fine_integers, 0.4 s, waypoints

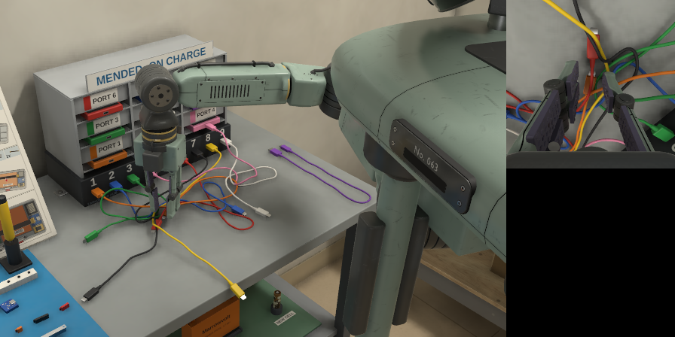R 614 305 37, -1 0 -100, 56 83 0, 26. Base. Camera -392 491 737, 80 -29 -52, -33 -94 2
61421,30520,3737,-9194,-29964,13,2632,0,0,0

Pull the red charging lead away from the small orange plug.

61526,30526,2971,-9193,-29972,12,1472,2,2,0
